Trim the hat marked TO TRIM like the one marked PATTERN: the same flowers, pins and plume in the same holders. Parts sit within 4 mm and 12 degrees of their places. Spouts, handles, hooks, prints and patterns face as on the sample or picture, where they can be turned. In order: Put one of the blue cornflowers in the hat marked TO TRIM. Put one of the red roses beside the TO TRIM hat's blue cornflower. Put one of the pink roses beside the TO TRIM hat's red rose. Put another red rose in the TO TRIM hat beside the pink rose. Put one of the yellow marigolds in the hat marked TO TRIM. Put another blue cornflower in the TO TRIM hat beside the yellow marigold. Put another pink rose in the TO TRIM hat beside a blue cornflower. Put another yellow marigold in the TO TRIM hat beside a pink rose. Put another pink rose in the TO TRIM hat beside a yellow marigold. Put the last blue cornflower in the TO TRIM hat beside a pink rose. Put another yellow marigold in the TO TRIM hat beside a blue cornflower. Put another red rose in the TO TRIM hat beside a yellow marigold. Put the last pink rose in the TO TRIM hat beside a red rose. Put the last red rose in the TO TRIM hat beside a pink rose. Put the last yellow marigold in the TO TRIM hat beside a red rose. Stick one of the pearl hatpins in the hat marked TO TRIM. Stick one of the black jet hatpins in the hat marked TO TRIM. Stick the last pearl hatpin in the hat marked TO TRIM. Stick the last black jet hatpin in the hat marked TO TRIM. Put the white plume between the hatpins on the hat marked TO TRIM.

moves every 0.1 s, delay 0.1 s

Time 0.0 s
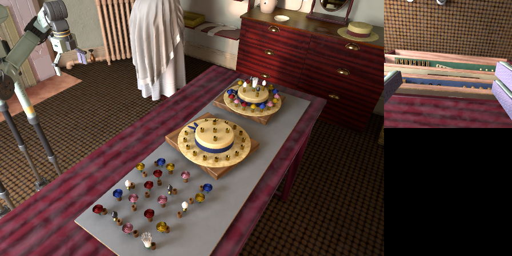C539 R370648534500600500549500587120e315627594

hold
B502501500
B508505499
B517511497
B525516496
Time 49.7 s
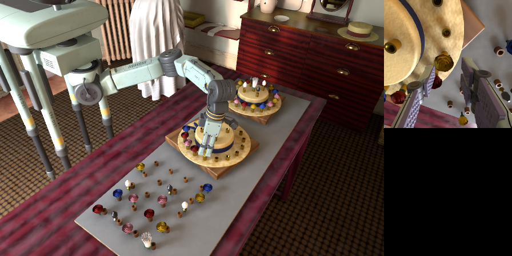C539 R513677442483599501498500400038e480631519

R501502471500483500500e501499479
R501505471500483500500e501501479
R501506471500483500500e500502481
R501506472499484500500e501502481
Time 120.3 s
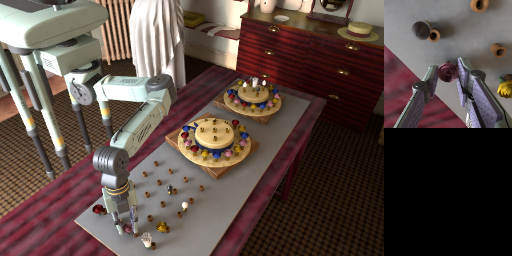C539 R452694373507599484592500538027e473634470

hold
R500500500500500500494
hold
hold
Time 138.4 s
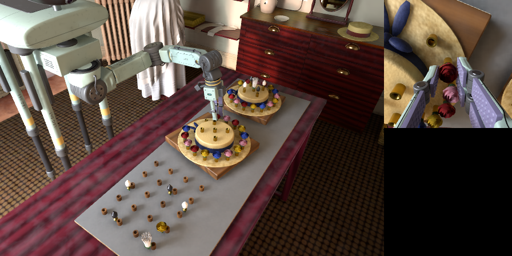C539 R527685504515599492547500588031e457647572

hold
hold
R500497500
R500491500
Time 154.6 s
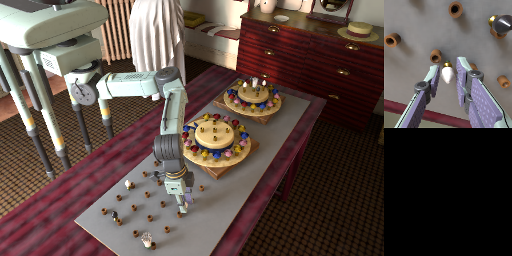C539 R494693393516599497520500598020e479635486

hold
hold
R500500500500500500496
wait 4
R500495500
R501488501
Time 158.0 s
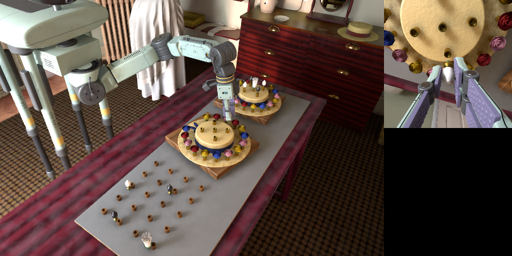C539 R535663474517599497520500598017e471626544

R501513500
R501515500
R500513500
R500510500
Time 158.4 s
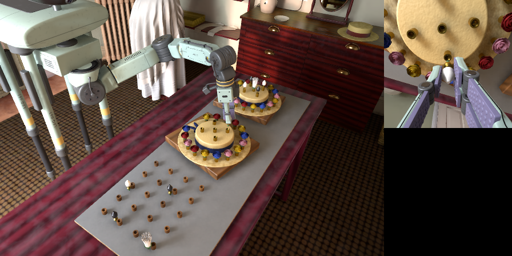C539 R536667474516599497520500598017e471628545

R500508500
R500507500
R500507500
R500506500
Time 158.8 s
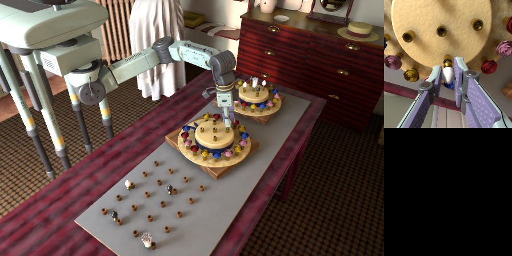C539 R536672474516599497520500598017e472631546

R500505500
R500503500
R500502500
hold
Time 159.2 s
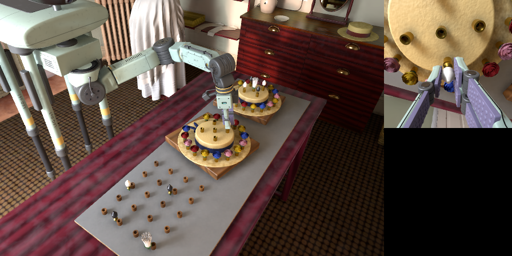C539 R536673474517599497520500598017e472632546

R500501500
hold
hold
R500501500500500500514
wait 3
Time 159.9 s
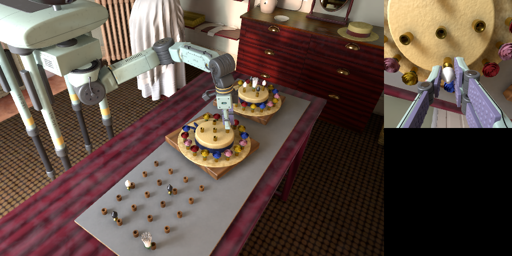C539 R536674474517599497520500598023e472632546

hold
hold
R500497500
R500492500
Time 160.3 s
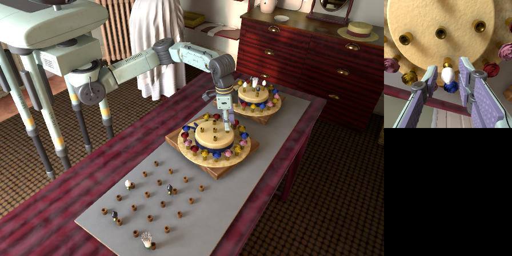C539 R536674474517599497520500598031e472632546

R499483498e498489497
R498473497e498483493
R490473489e499485491
R478485475e500489490
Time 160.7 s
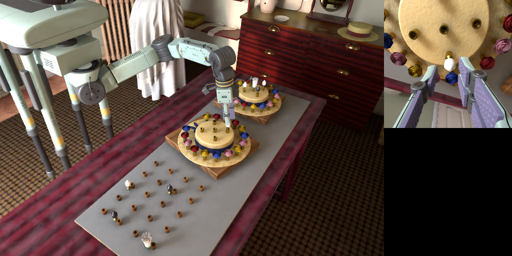C539 R534664472517599497520500598031e471626544

R469497465e503493487
R466505462e505497486
R467509463e505498485
R468511463e506499482
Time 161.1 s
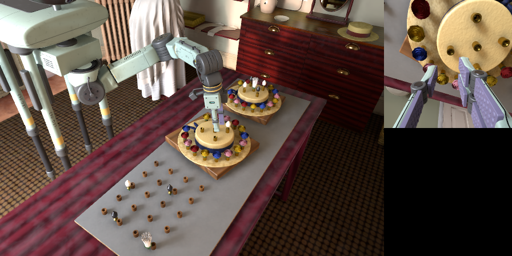C539 R522664458517599497520500598031e472624540

R467511462e506499480
R467511463e506499479
R468511465e506500477
R468511464e506500474
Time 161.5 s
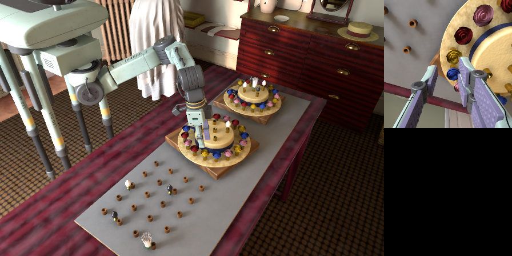C539 R508669442517598497520499598031e475623531

R467511462e506500471
R468511463e505500470
R467512463e504500468
R469513465e502500468
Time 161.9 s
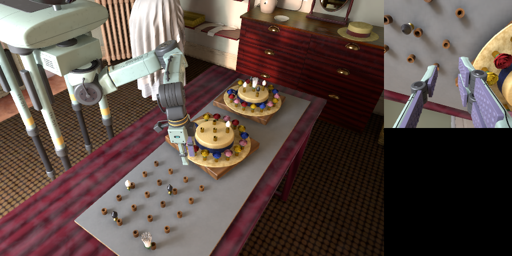C539 R492674423517599497520500598031e478623515

R472513469
R478511475
R484510482
R491509489
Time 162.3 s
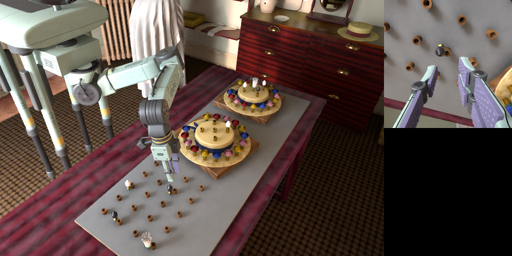C539 R482680412517599497520499598031e479624504

R496506495
hold
hold
hold
R500504500
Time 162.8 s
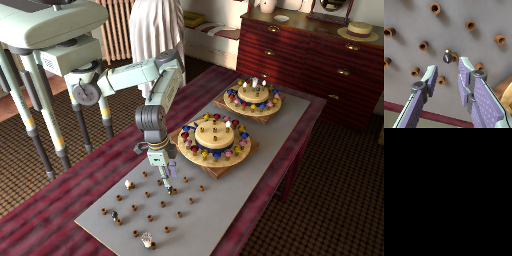C539 R481681410517599497520500598031e479625502

R499508500
R500512500
R500516500e502505502
R500518500e502505501
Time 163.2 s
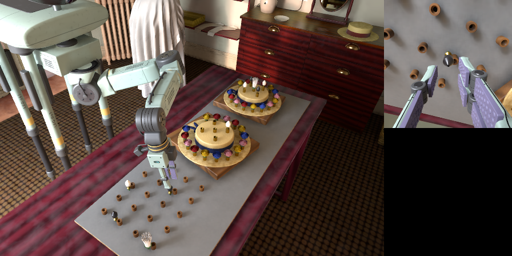C539 R481685410517599497520500598031e480627502

R500517501e502506501
R500514500
R500510500
R500506500
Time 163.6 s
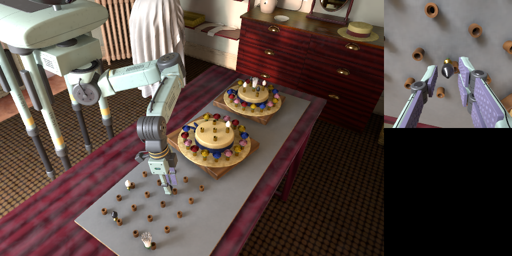C539 R481692411517599497520500598031e480630502

R500504500
hold
hold
R500500500500500500483
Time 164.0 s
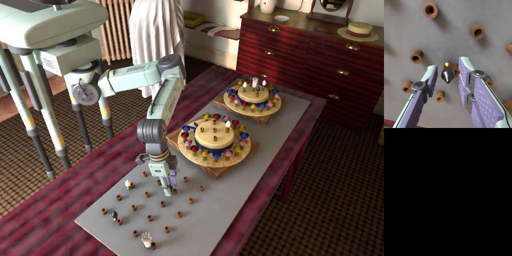C539 R481693411517599497520500598031e481630502

hold
hold
hold
hold
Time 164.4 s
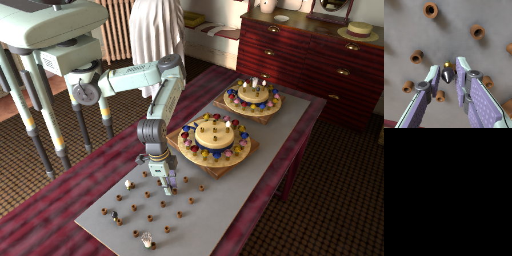C539 R481693411517599497520500598019e481630502

hold
hold
R500500500500500500496
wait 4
R500495500
R500488501
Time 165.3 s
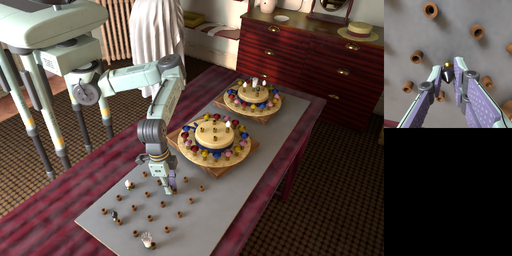C539 R481693411517599497520500598017e480630502

R503478506
R507470512e496485514
R514470524e496486525
R520475535e496490536
